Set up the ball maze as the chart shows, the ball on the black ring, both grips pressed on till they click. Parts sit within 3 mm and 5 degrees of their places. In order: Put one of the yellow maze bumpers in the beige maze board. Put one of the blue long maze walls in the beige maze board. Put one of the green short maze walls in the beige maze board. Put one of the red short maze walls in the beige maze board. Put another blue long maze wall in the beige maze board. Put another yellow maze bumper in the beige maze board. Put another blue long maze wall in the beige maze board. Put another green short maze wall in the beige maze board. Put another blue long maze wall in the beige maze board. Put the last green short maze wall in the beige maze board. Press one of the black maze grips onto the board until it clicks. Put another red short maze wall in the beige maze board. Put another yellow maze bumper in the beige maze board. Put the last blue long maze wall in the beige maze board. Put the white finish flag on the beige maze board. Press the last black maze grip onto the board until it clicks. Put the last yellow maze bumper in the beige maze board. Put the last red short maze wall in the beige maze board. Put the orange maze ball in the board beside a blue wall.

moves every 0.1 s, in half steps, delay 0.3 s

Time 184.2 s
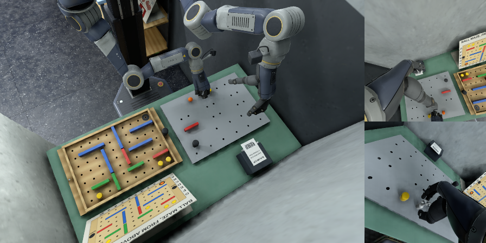C567 R546744390499600500549501413030t515523624i524568625m506568625r490540566l479540560e461707383 L561643327460591510442466573096t515512623i521394624m504394625r487393622l472396602e527630392

R497504501t500503500i500495500m500495500
Rt500504500i500495500m500495500
Ri500495500m500495500
Rt500504500i500494500m500495500
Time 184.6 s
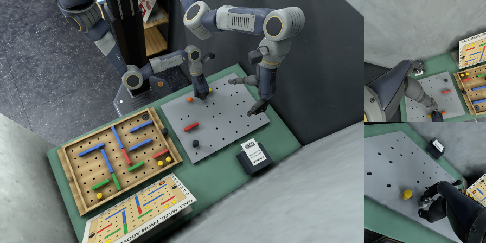C567 R547748389500600501549501413021t515526624i524562625m506563625r490540566l479540560e461708384 L561643327460591510442466573096t515512623i521394624m504394625r487393622l472396602e527630392

Rt500504500i500494500m499500500
Rt500501500i500497500m500499500
R499494502t500506498i499497498m500496498r500500499l500500499
R499486502t501511497i498495497m500493497r500500497l500500497
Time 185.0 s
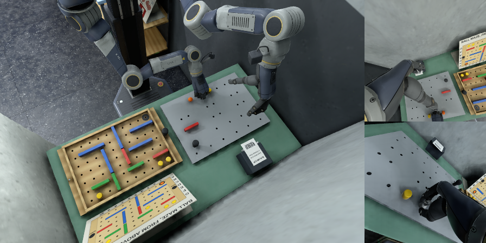C567 R546748389500600500549501413013t515529624i524556626m507558626r490540566l479540560e460708384 L560643327460591510442466573096t515512623i521394624m504394625r487393622l472396602e527630392

R497474501e505492489
R495462497t501511497i499495498r500500497
R486454487r500500497l501500498
R475450473l501501498
